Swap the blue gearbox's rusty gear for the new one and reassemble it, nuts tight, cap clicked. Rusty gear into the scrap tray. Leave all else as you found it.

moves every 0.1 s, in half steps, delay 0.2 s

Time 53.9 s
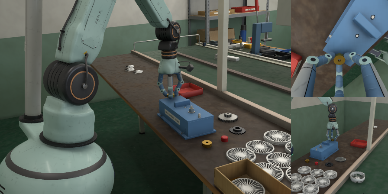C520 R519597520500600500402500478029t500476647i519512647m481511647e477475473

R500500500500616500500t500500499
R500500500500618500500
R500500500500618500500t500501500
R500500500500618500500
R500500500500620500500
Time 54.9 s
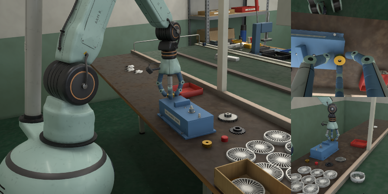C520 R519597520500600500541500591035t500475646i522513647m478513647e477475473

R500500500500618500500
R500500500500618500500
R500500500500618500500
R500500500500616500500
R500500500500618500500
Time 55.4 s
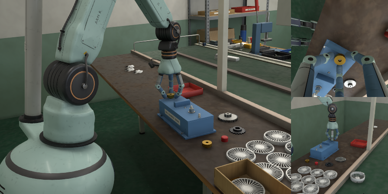C520 R519597520500600500599500515035t500475646i522513647m478513647e477475473

R500500500500618500500
R500500500500618500500
R500500500499618498500
R500500500499618498500
R500500500500618500500t500504500i495497500m505497500
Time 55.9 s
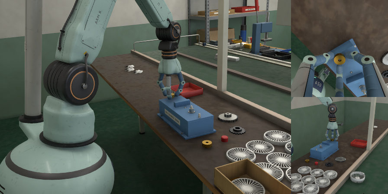C520 R519597520500600500548500412035t500475646i522513647m478513647e477475473

R500500500500618500500
R500500500500608500500t500504501i495497500
R500500500500566500500i495497500m505497500
R500500500500526500500t500499500i499500500m505497500
Rt500504498i495498498m504498498
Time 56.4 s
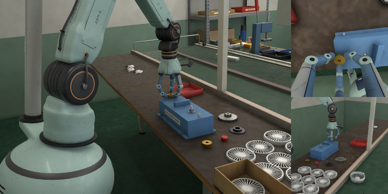C520 R519597520500600500459500409027t500478647i519510647m482510647e477475473

Rt500510496i488494494m510494494
R500500500500490500500t500513495i485493492m512493492
R500500500500450500500t500513494i483492491m514491492
R500498500500408500500t500512495i484492492
R500498500500386500500t500513495i484491492m515491492
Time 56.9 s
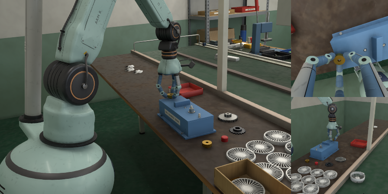C520 R519597520500600500469500405023t500480646i517509647m483509646e477475473

R498498501500380500500t500514494i482490490m517490490
R498498501500380500500t500516493i480489489m519489489
R499498498500384500500t500516492i479489488m520488488
R499498498500382500500
R499498498500382500500
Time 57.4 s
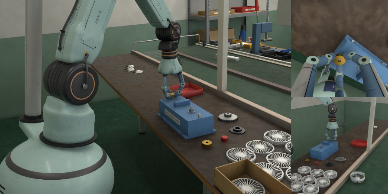C520 R519597520500600500570500428023t500480646i517509647m483510646e477475473

R499498498500380500500
R499498498500382500500
R499498498500382500500
R499498498500382500500
R500498500498382501500
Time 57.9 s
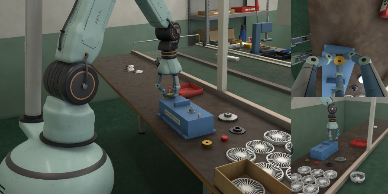C520 R519597520500600500595500530022t500481646i517509647m483510646e477474473

R500498500498382501500
R500498500500380500500
R500498500500382500500
R500498500500384500500
R500498500500384500500
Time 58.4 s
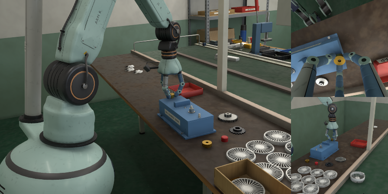C520 R519597520500600500526500597022t500481646i517509646m483510646e477475473

R500498500500382500500
R500498500500382500500
R500498500500382500500
R500498500500382500500
R500498500500382500500
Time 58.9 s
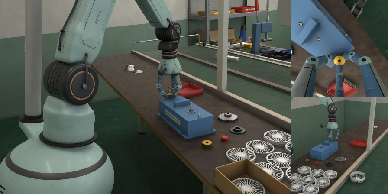C520 R519597520500600500425500567022t500481646i516509646m483510646e477475473

R500498500500382500500t500512495i484492492m516491492
R498498501500382500500t500504499i494497498m506497498
R498498501500398500500t500499500i501500500m499500500
R500498500500478500500t500497500i503502500m497502500
R500500500500568500500t500496499i504502499m496502499
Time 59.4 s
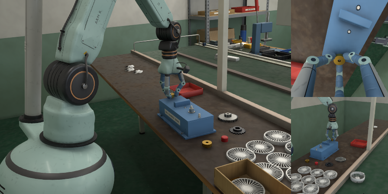C520 R519597520500600500410500457025t500479647i517510647m482510647e477475473

R500500500500610500500
R500500500500618500500t500499500m498501500
R500500500500618500500t500499500i502501500
R500500500500616500500i501501500
R500500500500616500500
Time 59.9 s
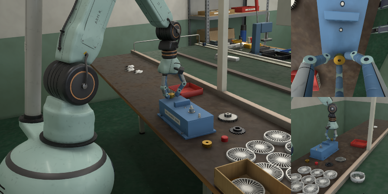C520 R519597520500600500410500543033t500476646i521512646m479512646e477474473

R500500500498618501500m500501500
R500500500498618501500
R500500500500618500500
R500500500500618500500
R500500500500616500500
